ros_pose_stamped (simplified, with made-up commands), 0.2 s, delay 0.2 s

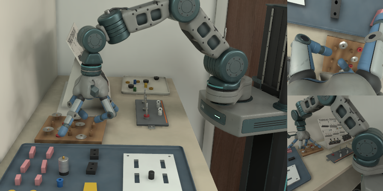R 642 132 52, 1 1 -100, 61 -79 0, 29, tips 0 -23 127, 125 0 138, 0 24 128, -125 0 138. Base. Camera 873 1170 504, -34 -89 -32, -94 34 4
pose: {position: {x: 0.6421, y: 0.1316, z: 0.0515}, orientation: {x: -0.946, y: -0.325, z: -0.007, w: 0.005}}
gripper: {position: 0.0285}
thumb: {thumb_x: 0.0000, thumb_y: -0.0234, thumb_z: 0.1275}
index: {index_x: 0.1245, index_y: 0.0000, index_z: 0.1377}
middle: {middle_x: 0.0000, middle_y: 0.0241, middle_z: 0.1280}
ring: {ring_x: -0.1246, ring_y: 0.0000, ring_z: 0.1376}
base: {forward: 0.0000, left: 0.0000, turn_left: 0.000}

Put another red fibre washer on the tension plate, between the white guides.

pose: {position: {x: 0.6410, y: 0.1317, z: 0.0152}, orientation: {x: -0.946, y: -0.324, z: -0.007, w: 0.005}}
gripper: {position: 0.0286}
thumb: {thumb_x: 0.0000, thumb_y: -0.0235, thumb_z: 0.1275}
index: {index_x: 0.1244, index_y: 0.0000, index_z: 0.1378}
middle: {middle_x: 0.0000, middle_y: 0.0242, middle_z: 0.1279}
ring: {ring_x: -0.1242, ring_y: 0.0000, ring_z: 0.1378}
base: {forward: 0.0001, left: 0.0000, turn_left: 0.000}
